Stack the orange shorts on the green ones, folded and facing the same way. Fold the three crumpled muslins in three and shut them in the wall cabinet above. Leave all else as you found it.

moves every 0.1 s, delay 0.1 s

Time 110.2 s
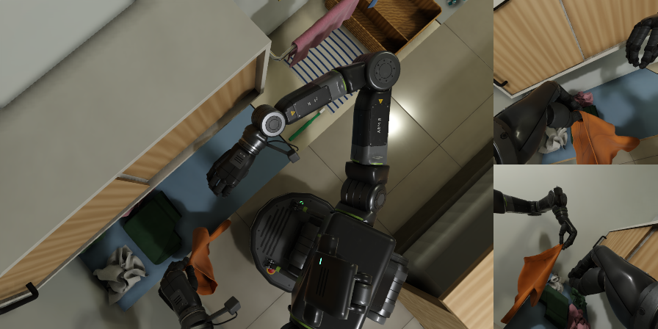C583 R488709260461577449453436440000t514539624i521548625m504550625r487551622l472553609e585693336 L465709215498594535572526436000t516458625i521447626m504454625r488453622l472451610e476699108

hold
hold
hold
hold
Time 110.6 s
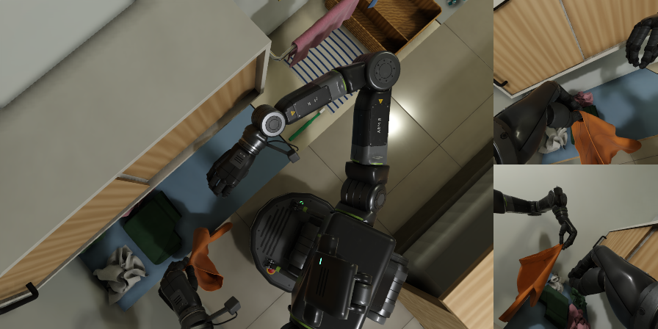C583 R488709260461577449453436440000t514539624i521548625m504550625r487551622l472553609e585693336 L465709215498594535572526436000t516458625i521447626m504454625r488453622l472451610e476699108

hold
hold
hold
Rt501504499
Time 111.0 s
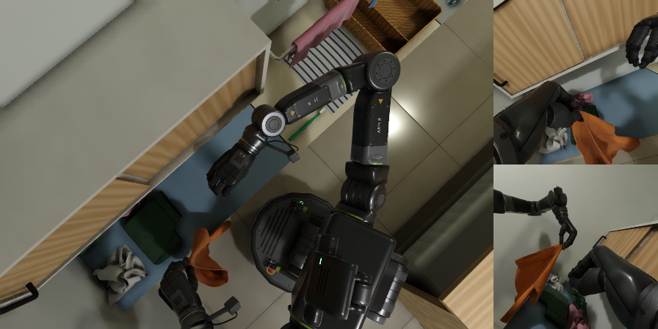C583 R488709260461577449453436440000t514539624i521548625m504550625r487551622l472553609e585693336 L465709215498594535572526436000t516458625i521447626m504454625r488453622l472451610e476699108

hold
hold
hold
hold
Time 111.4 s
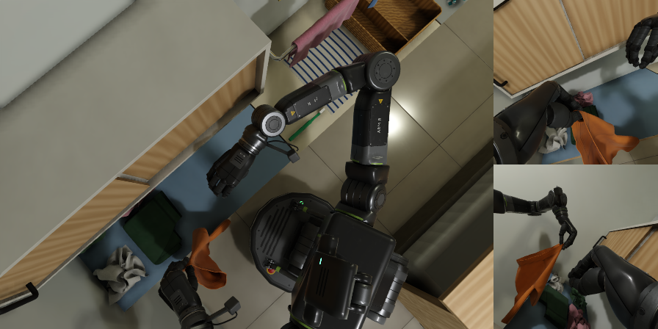C583 R488709260461577449453436440000t514539624i521548625m504550625r487551622l472553609e585693336 L465709215498594535572526436000t516458625i521447626m504454625r488453622l472451610e476699108

hold
hold
hold
hold
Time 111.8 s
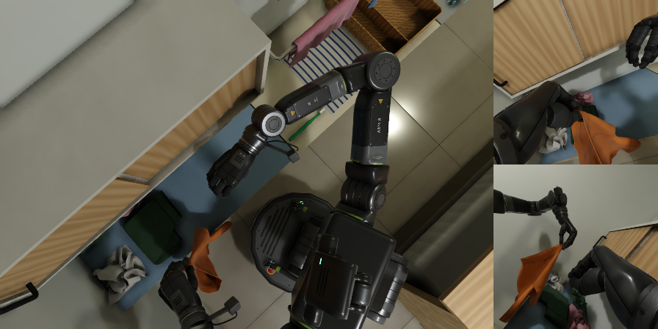C583 R488709260461577449453436440000t514539624i521548625m504550625r487551622l472553609e585693336 L465709215498594535572526436000t516458625i521447626m504454625r488453622l472451610e476699108

Ri500502501
hold
hold
hold
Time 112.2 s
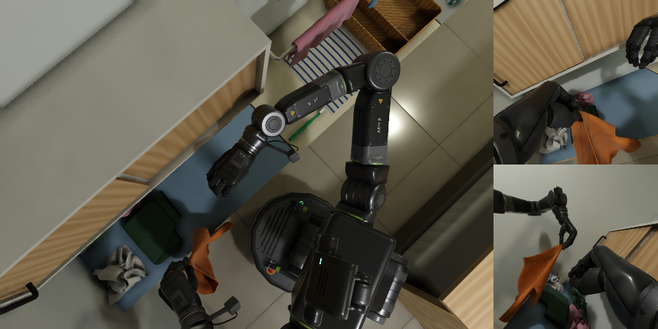C583 R488709260461577449453436440000t514540624i522550626m504550625r487551622l472553609e585693336 L465709215498594535572526436000t516458625i521447626m504454625r488453622l472451610e476699108

hold
hold
Ri500499499
Rt501504499
